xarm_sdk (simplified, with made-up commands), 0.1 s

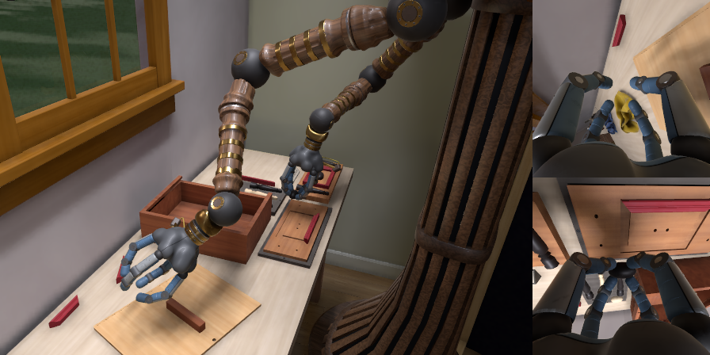R 429 34 100, 20 15 -97, 54 81 24, 32, tips 0 -26 178, 28 -1 178, -1 26 178, -25 0 178. L 518 732 146, 52 59 -62, 19 -79 -59, 50, tips 0 35 179, 35 0 178, 0 -34 179, -34 0 179. Base. Camera -123 1291 867, 42 -78 -46, -87 -49 5
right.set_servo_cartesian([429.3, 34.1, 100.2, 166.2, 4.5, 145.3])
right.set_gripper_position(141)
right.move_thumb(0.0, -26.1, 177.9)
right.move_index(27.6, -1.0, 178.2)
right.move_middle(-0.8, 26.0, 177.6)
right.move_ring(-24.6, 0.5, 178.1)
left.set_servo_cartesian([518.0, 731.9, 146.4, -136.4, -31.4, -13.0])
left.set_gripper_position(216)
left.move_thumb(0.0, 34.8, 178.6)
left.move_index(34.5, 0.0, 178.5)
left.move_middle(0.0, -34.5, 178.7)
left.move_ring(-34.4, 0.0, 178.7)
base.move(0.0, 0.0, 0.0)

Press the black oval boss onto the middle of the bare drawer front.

right.set_servo_cartesian([396.7, 77.6, 97.0, 174.3, 1.3, 145.7])
right.set_gripper_position(76)
right.move_thumb(0.0, -17.0, 173.6)
right.move_index(11.6, 1.9, 170.2)
right.move_middle(3.0, 14.0, 171.6)
right.move_ring(-9.6, -3.3, 170.1)
left.set_servo_cartesian([518.0, 732.4, 146.1, -136.4, -31.4, -13.0])
left.set_gripper_position(217)
left.move_index(34.5, 0.0, 178.4)
left.move_middle(0.0, -34.9, 178.4)
left.move_ring(-34.8, 0.0, 178.4)
base.move(0.1, 0.0, 0.0)
